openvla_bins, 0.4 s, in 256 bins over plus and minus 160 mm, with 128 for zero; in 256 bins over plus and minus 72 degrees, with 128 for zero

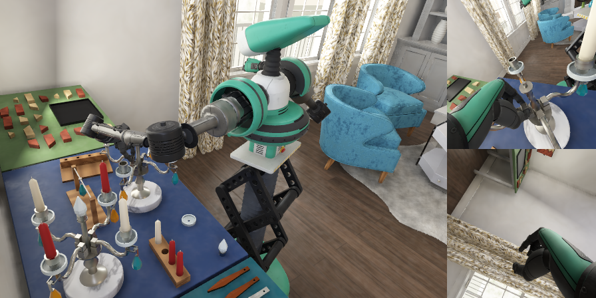R 148 -465 1814, -4 -22 97, -100 -8 -6, 15, tips 15 26 124, 15 68 126, 6 44 74, -10 40 66, -21 39 59. L -354 29 1195, 19 83 52, -20 55 -81, 3, tips 17 -33 124, 16 -58 126, 7 -45 62, -10 -43 56, -22 -42 51. Base. Camera 891, 9 -85 -52

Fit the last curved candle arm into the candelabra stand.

128 128 128 128 128 128 40 128 128 128 128 128 128 128 128 128 128 128 128 128 128 128 127 134 132 128 128 128 0 128 128 128 128 128 128 128 128 128 128 128 128 128 128 128 128 128 128
